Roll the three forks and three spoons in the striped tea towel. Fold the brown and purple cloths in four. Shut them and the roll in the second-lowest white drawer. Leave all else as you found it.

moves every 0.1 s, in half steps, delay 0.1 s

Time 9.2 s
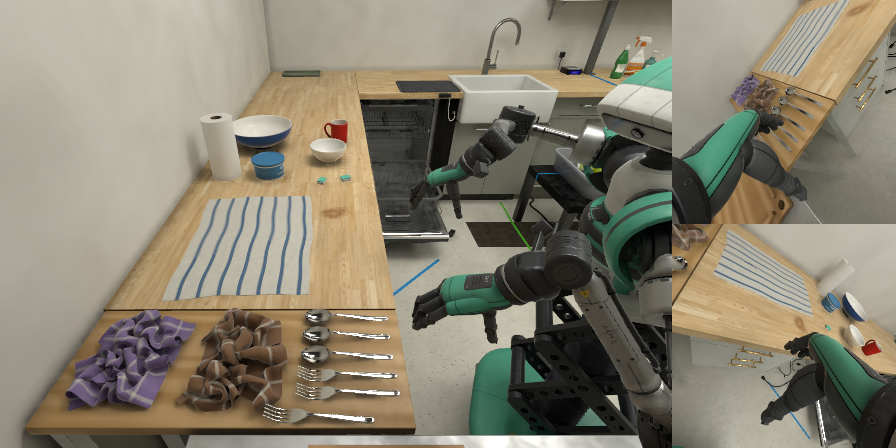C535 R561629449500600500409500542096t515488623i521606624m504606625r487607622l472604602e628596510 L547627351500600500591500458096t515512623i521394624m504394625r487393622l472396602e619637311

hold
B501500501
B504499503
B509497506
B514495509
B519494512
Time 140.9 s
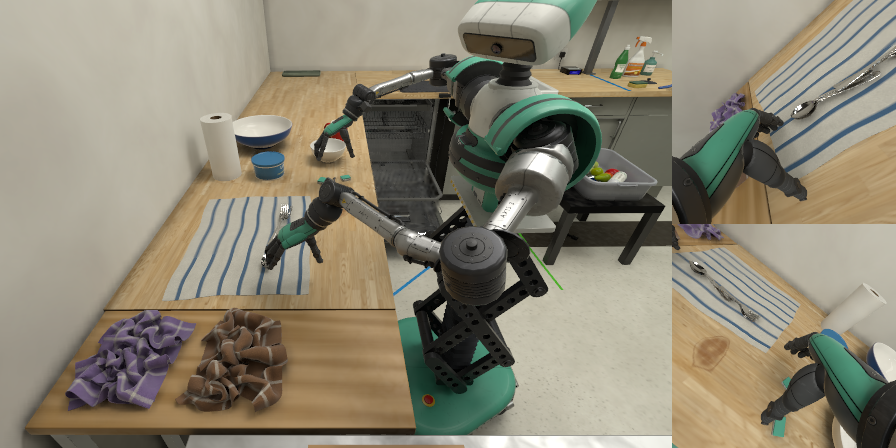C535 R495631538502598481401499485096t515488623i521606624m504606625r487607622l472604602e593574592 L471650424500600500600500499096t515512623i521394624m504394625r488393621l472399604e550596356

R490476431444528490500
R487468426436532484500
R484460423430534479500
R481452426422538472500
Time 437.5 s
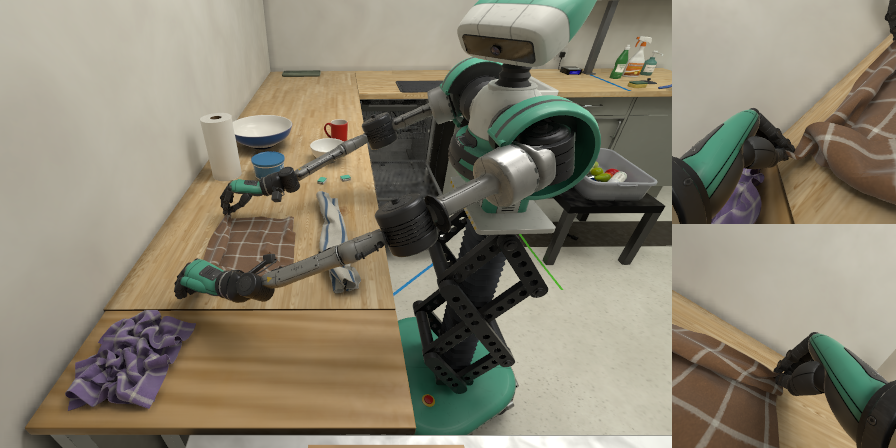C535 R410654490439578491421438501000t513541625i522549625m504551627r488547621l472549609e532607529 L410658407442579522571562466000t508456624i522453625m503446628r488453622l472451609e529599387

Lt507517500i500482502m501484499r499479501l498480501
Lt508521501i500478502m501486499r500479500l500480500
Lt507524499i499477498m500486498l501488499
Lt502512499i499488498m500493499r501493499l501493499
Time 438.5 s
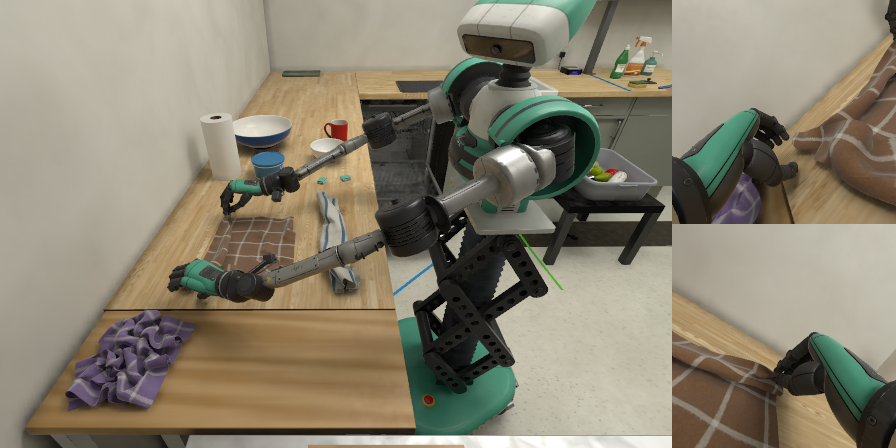C535 R410654490439578491421438501000t513541625i522549625m504551627r488547621l472549609e532607529 L410658407442579522571562466036t515479625i521428626m504428625r488428622l472425609e529599387

L504494498
L506484497
R501498499 L511472494501500499500
L517462494500498494500
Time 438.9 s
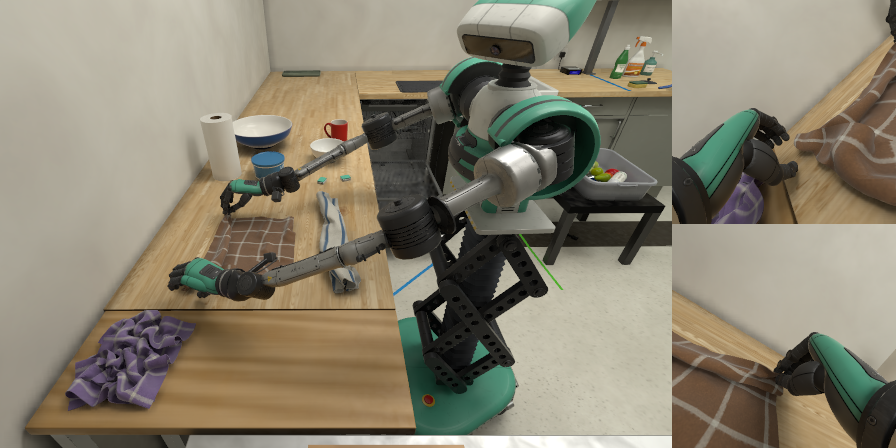C535 R410654490439578491421438501000t513541625i522549625m504551627r488547621l472549609e532607529 L411656407442579522571562466035t515478624i521428626m504428625r488428622l472425609e530598384

L524458495498494490500
L527458497498492487500
L530462497498492485500
L531462499498492485500
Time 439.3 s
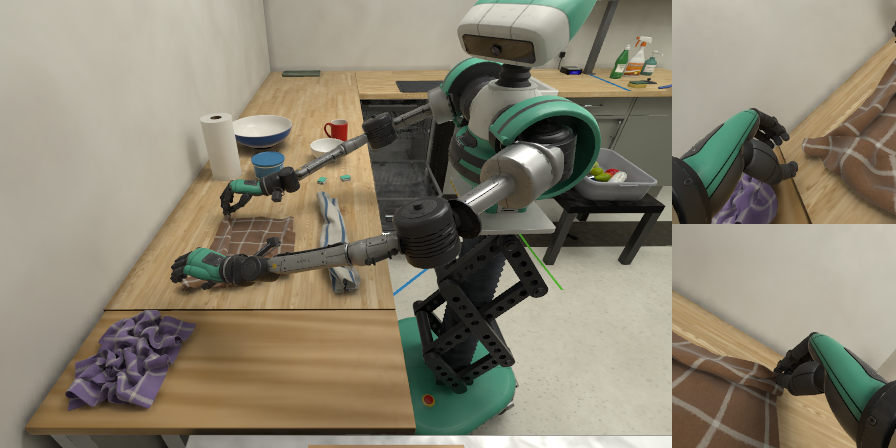C535 R410654490439578491421438501000t513541625i522549625m504551627r488547621l472549609e532607529 L416648405447583518577556469035t515478624i521428626m504428625r488428622l472425609e534591371

L535466500496490483500
L538466500496490483500
L537472498498492485500
L530478500500494489500
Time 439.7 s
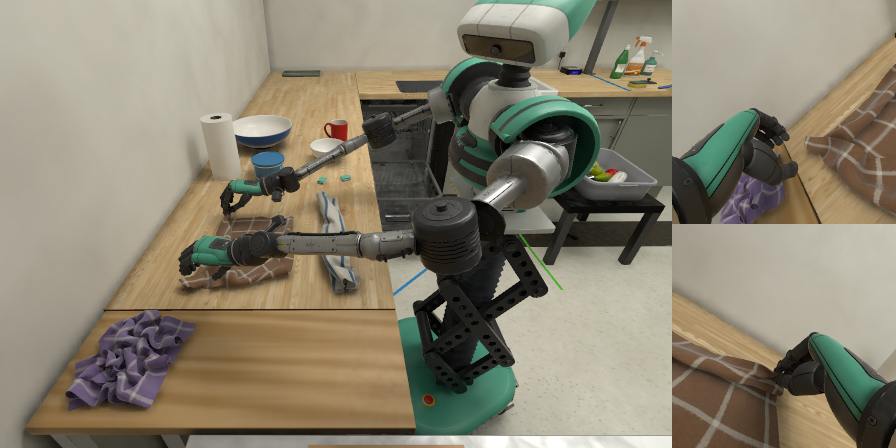C535 R410654490439578491421438501000t513541625i522549625m504551627r488547621l472549609e532607529 L423641405456589513585546473035t515478624i521428626m504428625r488428622l472425609e539586362

L520488502
L509494502500500497500
hold
hold
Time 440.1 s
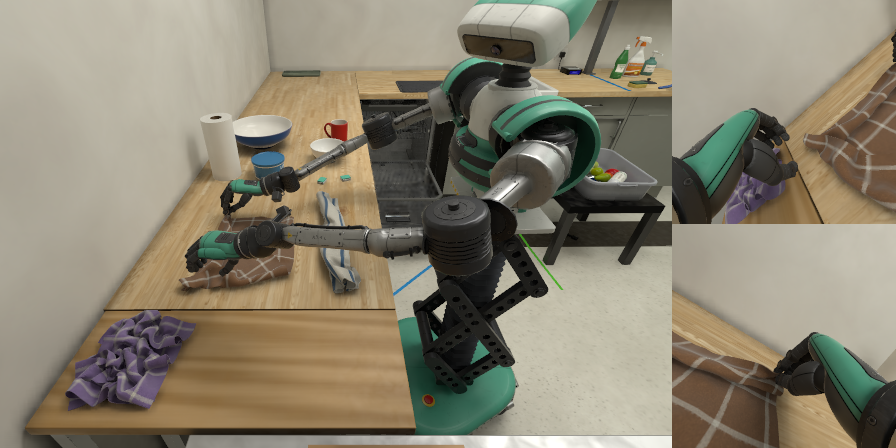C535 R410654490439578491421438501000t513541625i522549625m504551627r488547621l472549609e532607529 L427639405459591512587542475035t515478624i521428626m504428625r488428622l472425609e542584359

hold
L501500499 B503500500
B510500500
B518500500
B525500500
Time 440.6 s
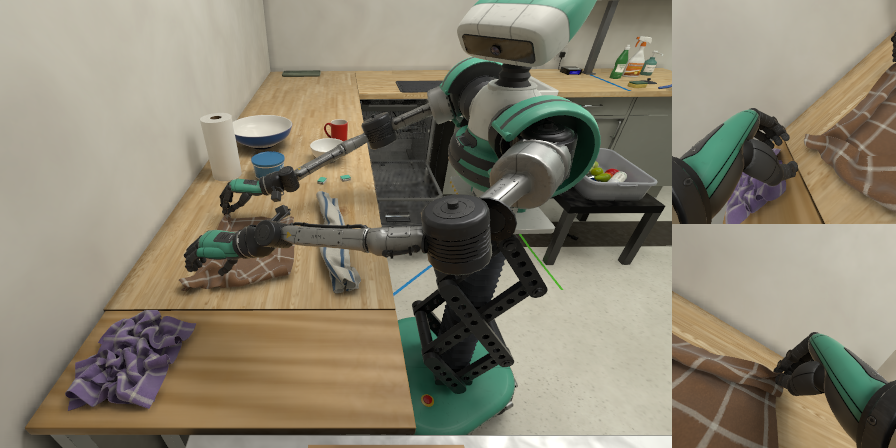C535 R409653490438578491421438501000t513541625i522549625m504551627r488547621l472549609e530607529 L426638405459590512587543475035t515478624i521428626m504428625r488428622l472425609e540583359

B528500500
B526500500
B520500500
B511500500
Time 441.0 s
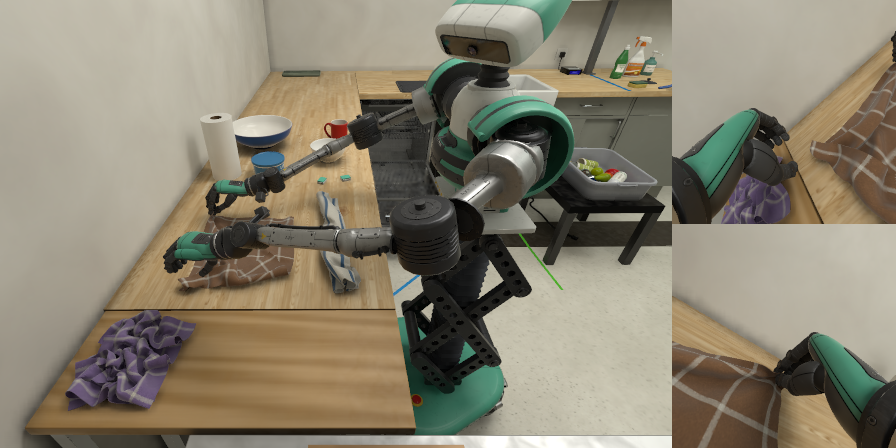C535 R397655490439579491421439501000t513541625i522549625m504551627r488547621l472549609e520607529 L414640405460591512587542475035t515478624i521428626m504428625r488428622l472425609e530583359

hold
hold
hold
hold
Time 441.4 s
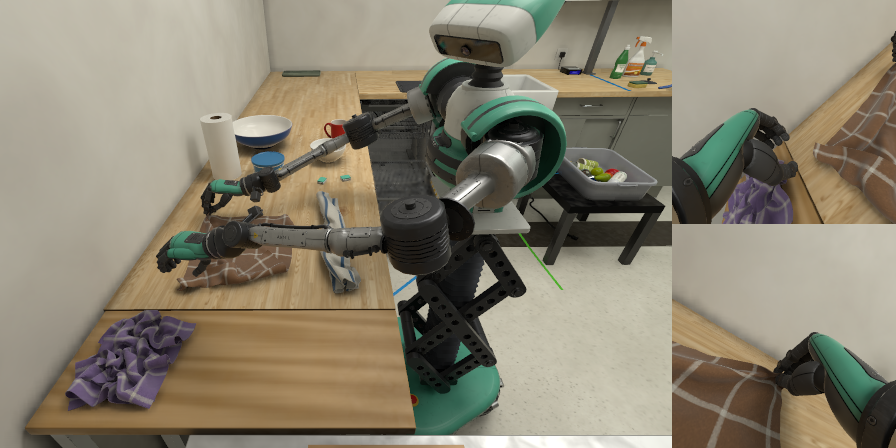C535 R395654490439578491421438501000t513541625i522549625m504551627r488547621l472549609e517607529 L412639405459591512587542475035t515478624i521428626m504428625r488428622l472425609e527583359

hold
hold
hold
hold
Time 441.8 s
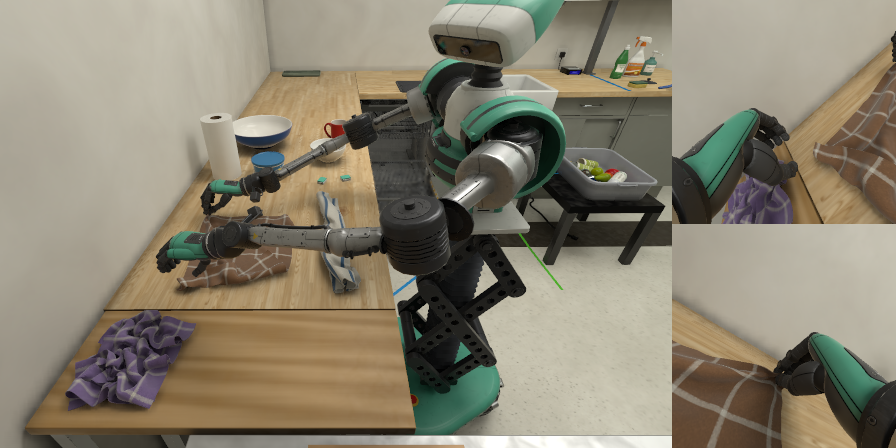C535 R394654490439578491421439501000t513541625i522549625m504551627r488547621l472549609e517607529 L411639405460591512587542475035t515478624i521428626m504428625r488428622l472425609e527583359

hold
hold
hold
R499502501t504521492i498491497m501492496r500501500l500501501 L503500506497506497500i500499500m500499501
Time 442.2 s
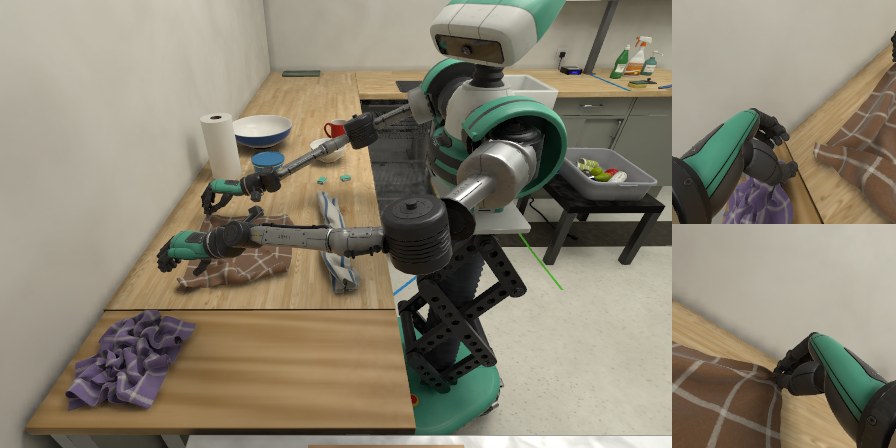C535 R395654490439578491421438501000t513541625i522549625m504551627r488547621l472549609e517607529 L412639405459591512587542475035t515478624i521428626m504428625r488428622l472425609e527583359

R499504501t503507496i499502499m500503498r499509501l498508502 L507500510493512493500
R499504501t502488499i499519502m500514499r499520501l499518502 L509498514487520491500
R497504500t502479500i500522501m500525501r499523501l500525500 L509498517484524488500
R497506503t502475501i498519500m500520500r501515500l502518499 L511496518482526487500
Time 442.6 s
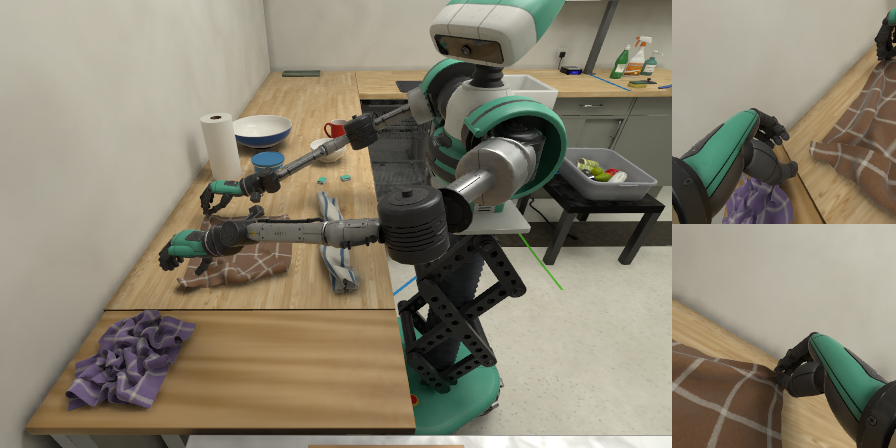C535 R395655490439578491421438501000t514541623i522554626m504555626r487556622l470557611e517607528 L413639406464593510586537466036t515478624i521427626m504427626r488428622l472425609e525578360

Rt500486500i499511498r501509499l502508499 L512498519482528487500
R499502501i499505499r501505499l501504499 L512498519484530485500
R499500501 L512498522484530485500
Rt500501500 L512498522482528487500
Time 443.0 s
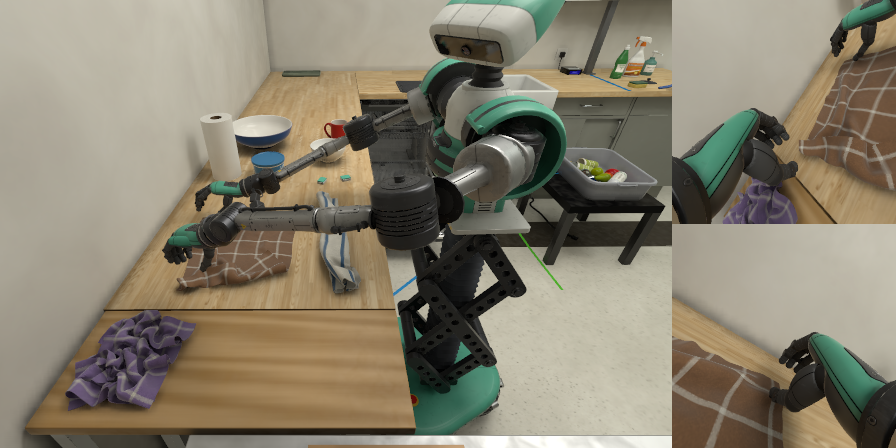C535 R394656491439578491421438501041t515519624i521574625m504575626r488573622l472574610e517607527 L415639410474597504581524446036t515478624i521427626m504427626r488428622l472425609e522576364

L511498521483528489500
R500498503501500499500 L511498524483528489500
R500496503501500496500 L511502524481528491500
R501490501501502493500 L511502524479528494500
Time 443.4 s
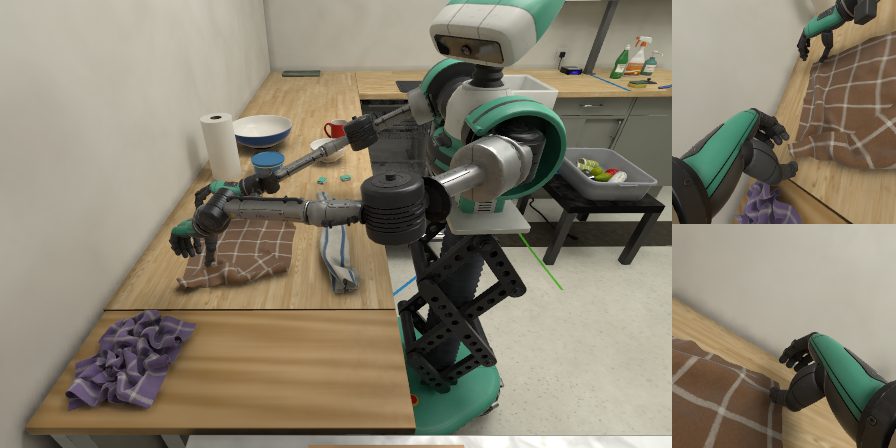C535 R394656491439579491421439501040t515519624i521575625m504575626r488575622l472576609e517607527 L418639414483598496569509428036t515478624i521427626m504427626r488428622l472425609e519577369

R501484501502502491500 L512504525479526494500
R503480503504502493500 L512504528479526494500
R504476504502502491500 L512506528479528494500
R506476503502502491500 L511508526480528495500
